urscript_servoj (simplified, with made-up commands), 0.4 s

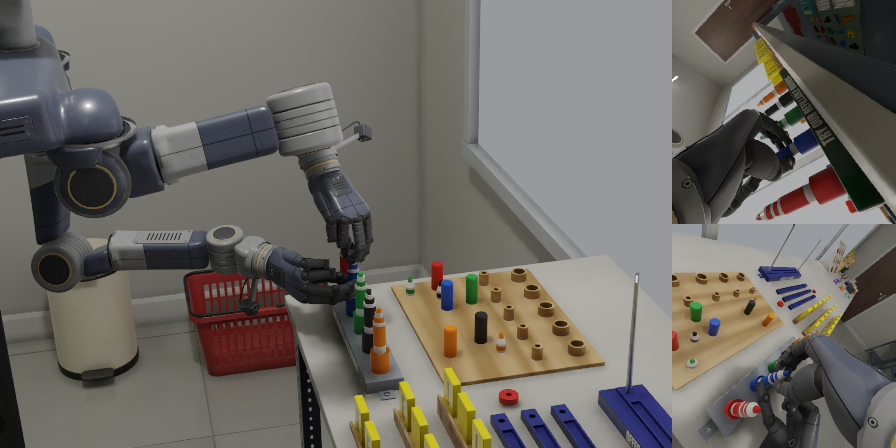R joints 18 101 -109 86 82 -104 147, 492 -165 126, 0 0 -100, 13 -99 0, 7, tips 14 35 124, 24 58 125, 6 57 124, -10 43 56, -22 42 51. L joints -77 10 46 84 74 -26 -170, 488 -165 70, 94 -35 -5, 35 94 0, 12, tips 15 -33 124, 23 -60 125, 6 -61 125, -10 -43 56, -22 -41 51. Torso joints 594. Base. Camera -191 -1640 905, 37 83 -41, 91 -42 -4
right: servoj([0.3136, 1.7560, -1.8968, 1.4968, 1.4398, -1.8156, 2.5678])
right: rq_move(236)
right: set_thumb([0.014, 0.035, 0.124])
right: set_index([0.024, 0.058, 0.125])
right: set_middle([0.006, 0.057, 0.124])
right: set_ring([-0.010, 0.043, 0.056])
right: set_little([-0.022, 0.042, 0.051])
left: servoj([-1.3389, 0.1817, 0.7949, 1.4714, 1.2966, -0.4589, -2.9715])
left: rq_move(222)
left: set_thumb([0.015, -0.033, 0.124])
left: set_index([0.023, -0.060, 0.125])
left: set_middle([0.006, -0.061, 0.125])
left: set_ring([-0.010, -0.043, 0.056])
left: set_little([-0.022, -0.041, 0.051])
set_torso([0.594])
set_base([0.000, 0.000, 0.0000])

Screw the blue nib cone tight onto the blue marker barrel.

right: servoj([0.4067, 1.8145, -1.9203, 1.7011, 1.2917, -1.6346, 2.3209])
right: rq_move(217)
right: set_thumb([0.014, 0.031, 0.123])
right: set_index([0.024, 0.062, 0.125])
right: set_middle([0.006, 0.061, 0.124])
right: set_ring([-0.011, 0.043, 0.056])
left: servoj([-1.3409, 0.1801, 0.7941, 1.4691, 1.3034, -0.4552, -2.9782])
left: rq_move(254)
left: set_thumb([0.018, -0.051, 0.118])
left: set_index([0.022, -0.051, 0.122])
left: set_middle([0.006, -0.053, 0.122])
left: set_ring([-0.010, -0.042, 0.056])
left: set_little([-0.021, -0.041, 0.052])
set_torso([0.595])
